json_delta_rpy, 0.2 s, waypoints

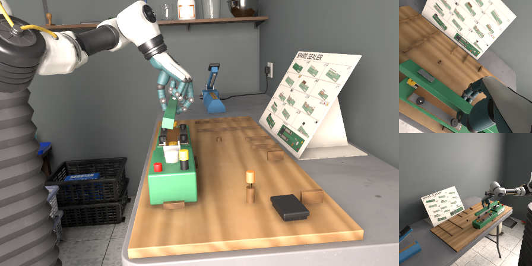R 360 -417 157, -13 15 -98, 69 -70 -20, 18, tips 16 31 124, 23 64 125, 6 64 125, -11 43 56, -22 42 51. Base. Camera -216 -1007 315, 73 63 -27, 65 -76 -5

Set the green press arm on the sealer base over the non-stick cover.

{"arm": {"position": {"x": 0.6, "y": 0.9, "z": -5.3}, "rotation": {"roll": 0.1, "pitch": 0.0, "yaw": 0.4}, "grip": 0.03, "thumb": {"thumb_x": 2.0, "thumb_y": 26.0, "thumb_z": -10.0}, "index": {"index_x": -0.8, "index_y": -13.6, "index_z": -5.2}, "middle": {"middle_x": -1.2, "middle_y": -11.8, "middle_z": -5.5}, "ring": {"ring_x": 0.2, "ring_y": -0.5, "ring_z": 0.1}, "little": {"little_x": 0.8, "little_y": -0.8, "little_z": 0.7}}}
